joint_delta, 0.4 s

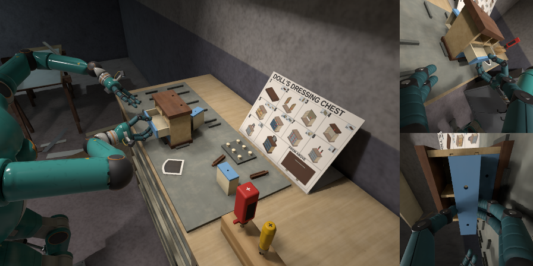R joints 101 32 -94 110 -18 -92 -73, 583 62 97, 98 21 -2, -2 -1 -100, 32, tips 0 -23 145, 12 26 146, -12 26 146. L joints 54 93 -32 110 -43 31 -101, 552 230 126, 46 -76 -47, -45 -65 61, 110, tips 0 64 146, 12 -63 147, -12 -62 147. Torso joints 378. Base. Camera 392 -797 689, 36 72 -60, 89 -45 0

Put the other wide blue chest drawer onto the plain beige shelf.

R501503502486502517503485t500518494i500484495m500484495 L500500500500500500500501t500499500i500500500m500500500
